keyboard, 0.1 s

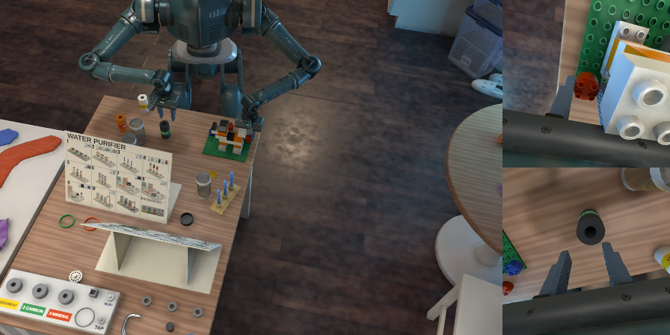R -297 1456 1307, 0 100 0, -96 0 26, 42. L 45 1533 1268, -1 100 0, -97 -1 23, 30. Base. Camera 1567, 3 81 59, 100 -4 0

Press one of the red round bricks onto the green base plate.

L> f2 x30
